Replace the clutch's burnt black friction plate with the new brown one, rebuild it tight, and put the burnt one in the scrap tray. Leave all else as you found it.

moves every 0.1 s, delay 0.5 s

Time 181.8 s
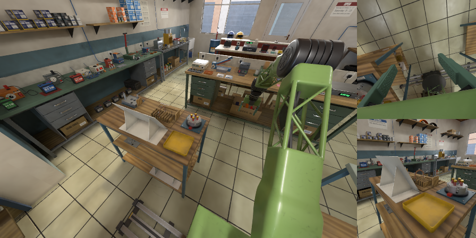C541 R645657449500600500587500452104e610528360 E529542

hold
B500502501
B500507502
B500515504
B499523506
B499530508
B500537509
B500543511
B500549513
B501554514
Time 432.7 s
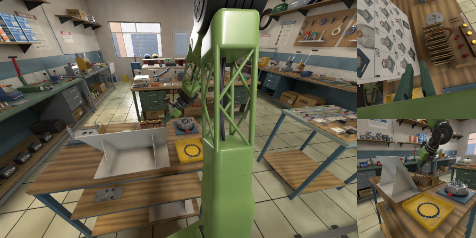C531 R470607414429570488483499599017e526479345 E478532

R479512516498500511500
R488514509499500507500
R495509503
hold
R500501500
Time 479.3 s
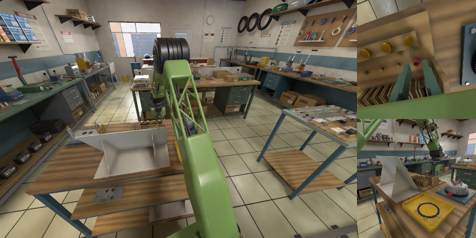C532 R461645463500600500599500516027e494507380 E478532

R500509500
R500506500
hold
hold
hold
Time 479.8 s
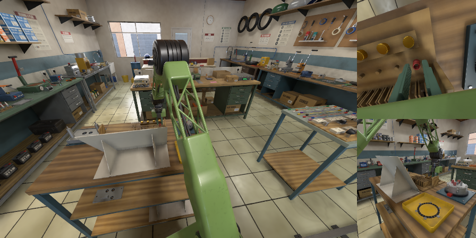C531 R461649463500600500599500516027e493509382 E478532

R500500500500500500483
hold
hold
hold
R500498500
R500488500500501500500
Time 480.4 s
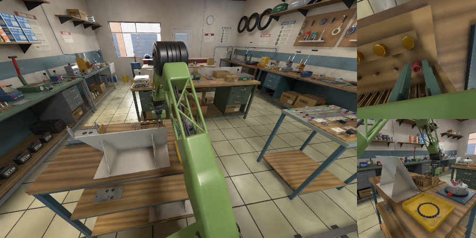C531 R461650463500600500599500516026e493510383 E478532

R500476500500505500500
R501461500500514500500
R502451500500523500500
R506447499500527500500
R509451500500526500500
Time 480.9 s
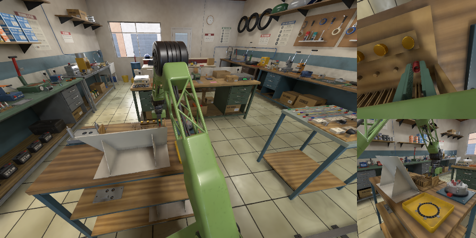C532 R461648463500600500599500515017e493509382 E478532

R515465500500521500500
R521480500500517500500
R534492500500520500500
R546497500500524500500
R553500500500526500500
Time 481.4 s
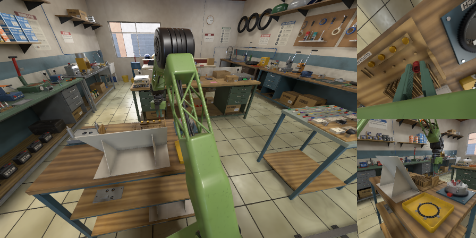C531 R463624463500600500597500476017e498499371 E478532

R555501500499528500500
R556500499500528500500
R556500499500528499500
R555501499500528499500
R553502499500527500500
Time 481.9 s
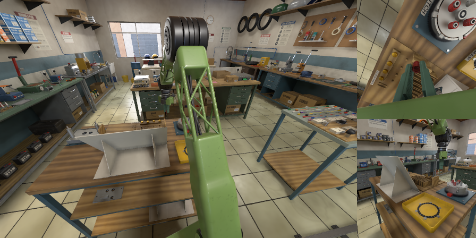C532 R483618463499600501579501439017e510494368 E478532

R546505499500524500500
R536510500500519499500
R521514500500513499500
R509512500500507500500
R502507500500503500500
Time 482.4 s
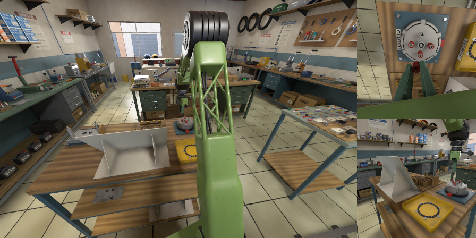C532 R513619462499600501538501407017e525491367 E478532

R500503500
hold
hold
R500507500
R499513500
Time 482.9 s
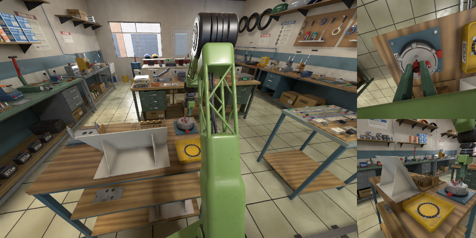C532 R523624462500600500517501401017e530492369 E478532

R499516501
R500513500
R500513500
R500513500
R500512500
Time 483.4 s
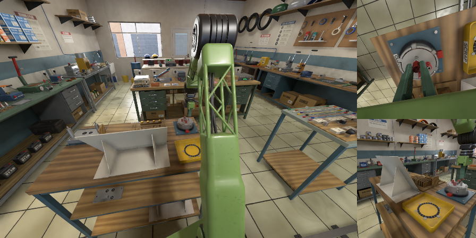C532 R523627462500600501517501401017e530493370 E478532

R500509500
R500505500
hold
hold
R500501500500500500511
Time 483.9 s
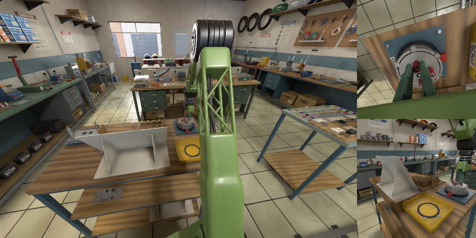C532 R523634462500600501517501401017e529496374 E478532

hold
hold
hold
R500494499
R500485500
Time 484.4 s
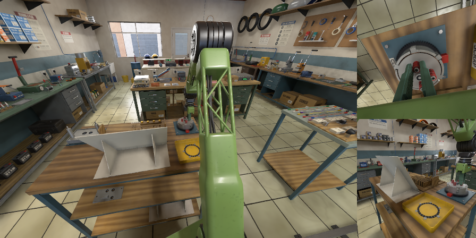C531 R523635462500600501517501401019e529496375 E478532

R495477500500496500500
R487476501500489500500
R474479502500482500500
R462485503500477500500
R452491504499474500500
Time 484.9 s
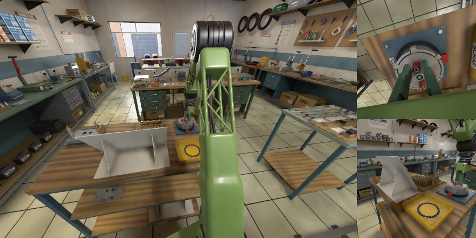C531 R523633462500600501517501401028e529495373 E478532

R448495504499473500500
R447499505500472500500
R447500505501472500500
R447500504500472500500
R447500504500472500500
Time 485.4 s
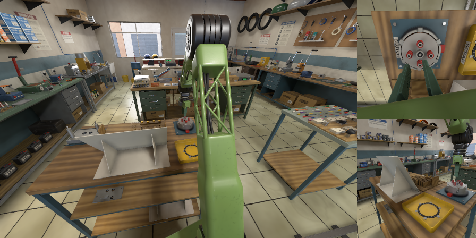C531 R507623463500600500549500413028e521493370 E478532

R446501504500472501500
R446500503500472501500
R447501504500472501500
R447504505500473500500
R448505504500473500500
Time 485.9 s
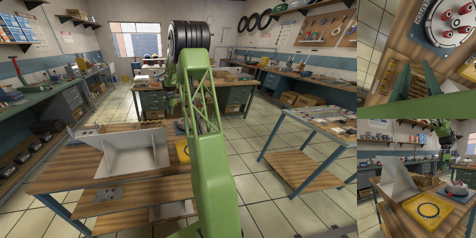C532 R478623466500600500587500450028e506497372 E478532

R447508504500472500500
R449511504500472501500
R452515504500474501500
R459518504500477501500
R466522503501479500500
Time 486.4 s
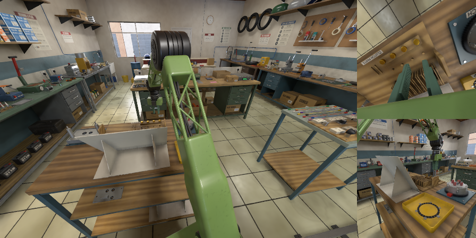C531 R449624468500600500600500500028e491504375 E478532

R475524502501481500500
R482526501500482501500
R490524501500486501500
R495519501500491500500
R498510500500495500500
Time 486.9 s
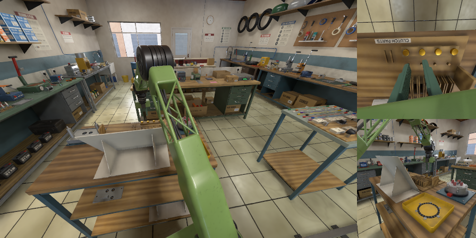C532 R425632469500600500589500546028e476515381 E478532

R499505500
hold
hold
R501507500
R500512500
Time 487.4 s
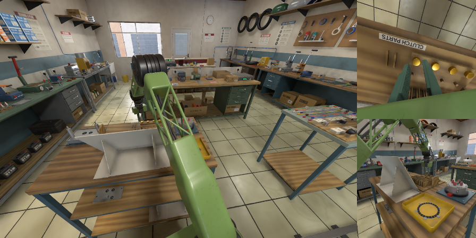C531 R420643470500600500576500565028e471521384 E478532

R500513500
R500509499
hold
R500501500
hold
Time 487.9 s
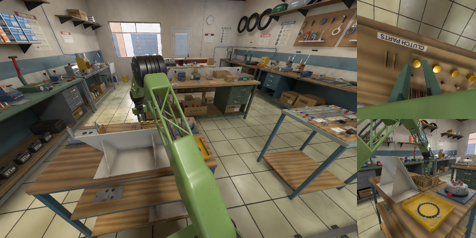C532 R420646470500600500576501565028e470522385 E478532

hold
R500500500500499500472
hold
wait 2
R500498500
R500489500500498500500
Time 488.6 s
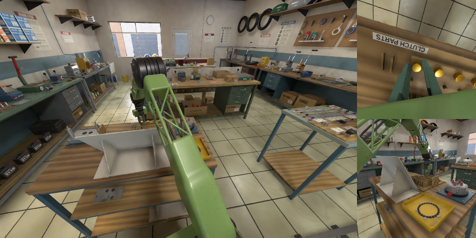C531 R420648470500600500576501565028e470523386 E478532

R502478500500495500500
R506470499501488500500
R511469498500481500500
R518470497500478500500
R525473496500477500500
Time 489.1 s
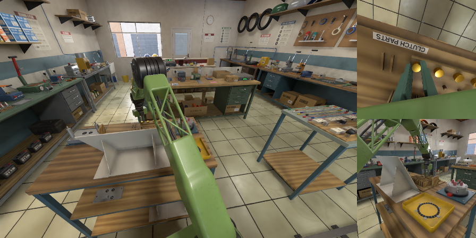C532 R420648470500600500575501566020e470522385 E478532

R532476494500476500500
R538480494500474499500
R544484493500471499500
R548488492499469500500
R552491491499468500500
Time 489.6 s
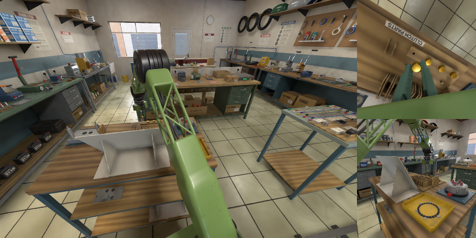C532 R426632469499600500553500585020e478513379 E478532

R554494491500467500500
R555496491500467499500
R555498491500467499500
R554500491500466499500
R555499490500466500500
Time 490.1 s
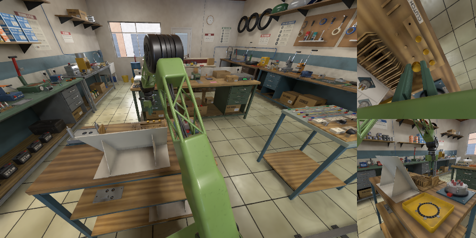C531 R449623465499600500502500600020e493502373 E478532

R555500491500467500500
R555501491500467499500
R554501491500467499500
R552502491500467499500
R546503492500471500500
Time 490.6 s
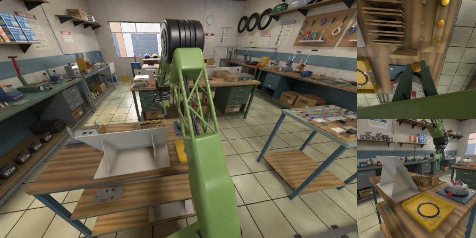C531 R479622460500600500442500582020e509494368 E478532

R537503494500477500500
R525505496500484499500
R514506498500490499500
R507504499
R503502500500499500500
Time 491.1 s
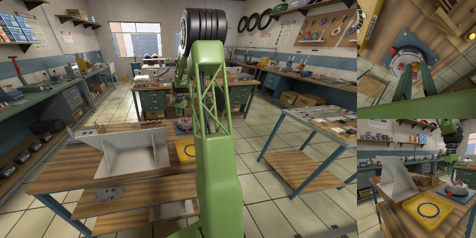C532 R508623455500600500406500534020e523490364 E478532

hold
R499500500
hold
hold
R499504500
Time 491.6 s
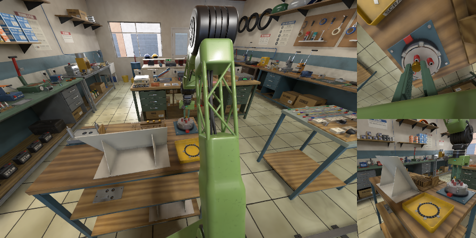C532 R518625454500600500401500513020e527489364 E478532

R498508500
R499510500
R500508500
R500507500
R500507500
R500505500
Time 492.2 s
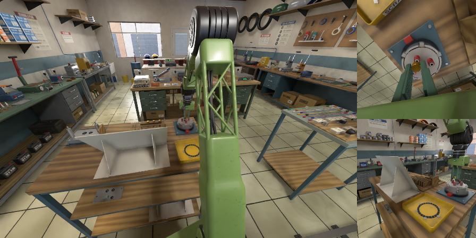C531 R517627454500600500401500513020e526490365 E478532

hold
hold
R499502500499517500500
R499502500499534500500
R500502500500541500500
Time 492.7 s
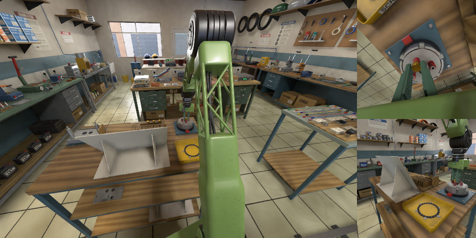C531 R517630454500600501401500513020e526491367 E478532

R500502500500542500500
R500502500500542500500
R499502500500542500500
R499502500500542500500
R499502500500541500500
R499502500500541501500
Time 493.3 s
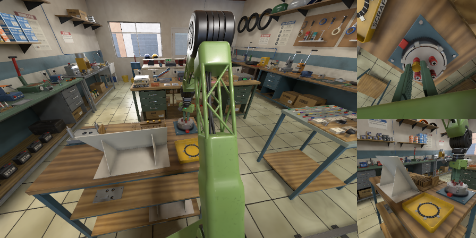C531 R517630454500600500418500557020e526491367 E478532

R499502500500542501500
R499502500500542500500
R499502500500542500500
R499502500500542500500
R499502500500542500500
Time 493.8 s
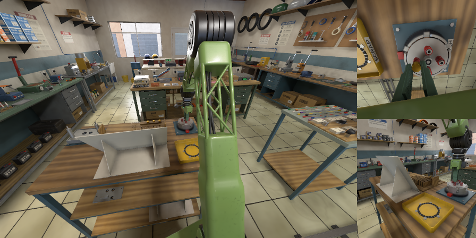C531 R517630454500600500481500598020e526491367 E478532

R499502500500542501500
R499502500500542501500
R499502500500542500500
R499502500500542500500
R499502500500542500500
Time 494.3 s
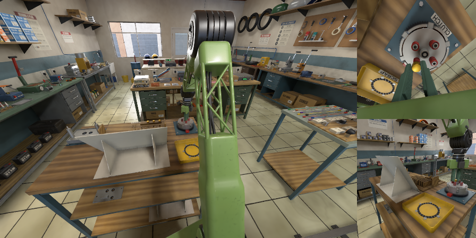C531 R517630454500600500555500583020e526491367 E478532

R500502500500541500500
R500502500500541501500
R500502500500542501500
R499502500499542500500
R499502500499542500500
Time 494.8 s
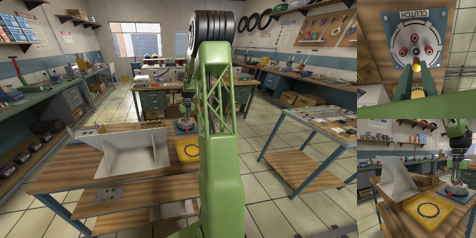C531 R517630454500600500598500520020e526491367 E478532

R500502500500542500500
R500502500500542500500
R500502500500542500500
R500502500500542500500
R500502500500542500500
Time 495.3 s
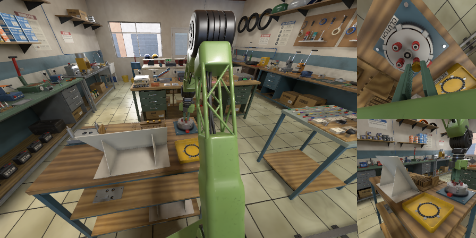C531 R517630454500600500584500446020e526491367 E478532

R500502500500542500500
R500502500500541500500
R500502500500541500500
R500502500500542500500
R500502500500542500500
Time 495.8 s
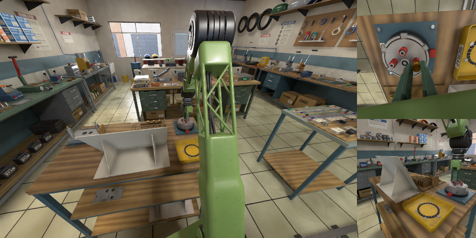C531 R517630454500600501522501402020e526491367 E478532

R500502500500542500500
R500502500500542500500
R500502500500542500500
R500502500500533500500
R500502500500516500500
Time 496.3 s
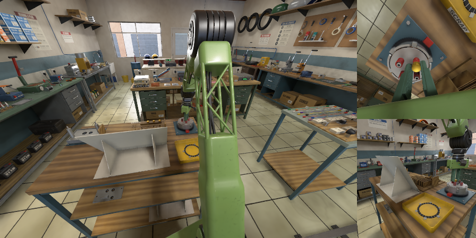C531 R517630454500600501447501415020e526491367 E478532

hold
hold
R500502500500500500510
R500502500500500500508
hold
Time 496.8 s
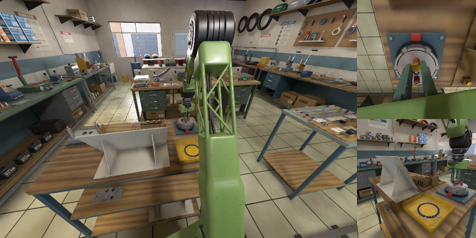C531 R517630454500600501406501466020e526491367 E478532

hold
R500499499500497500500
R500500500500483500500
R500500500500468500500
R500500500500460500500
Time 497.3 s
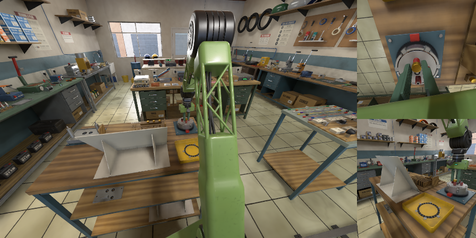C532 R517631454500600500405501467028e526491367 E478532

R500500500500459500500
R500500500500459500500
R500500500500459500500
R500500500500459500500
R500500500500459500500
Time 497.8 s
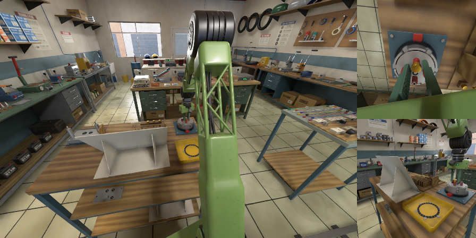C532 R517631454500600501421501439028e526491367 E478532

R500500500500459500500
R500500500500459500500
R500500500500459500500
R500500500500459500500
R500500500500459500500
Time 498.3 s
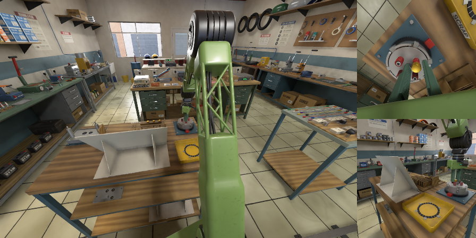C531 R517631454500600501487501401028e526491367 E478532

R499500500500458500500
R500500500500458500500
R500500500500459500500
R500501500500459499500
R500500500500459499500
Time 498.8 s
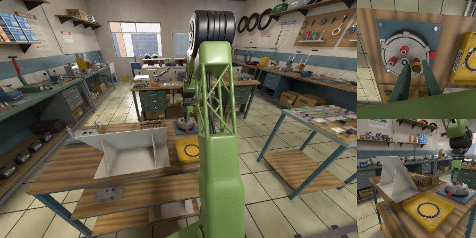C531 R517631454499600501560501420028e526491367 E478532

R500500500500459500500
R500500500500459500500
R500500500500459500500
R500500500500459500500
R500500500500459500500
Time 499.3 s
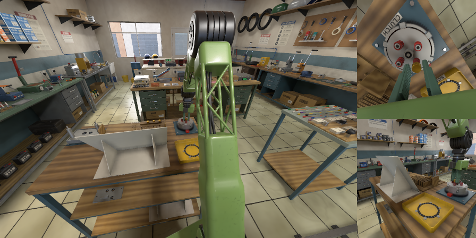C531 R517631454500600500599500485028e526491367 E478532

R500500499500459500500
R500500500500459500500
R500500500500459500500
R500500500500459500500
R500500500500459500500
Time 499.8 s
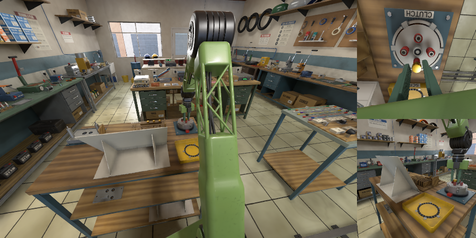C532 R517631454500600500581500559028e526491367 E478532

R500500500500459500500
R500500500500459500500
R500500500500459500500
R500500500500459500500
R500500500500459500500
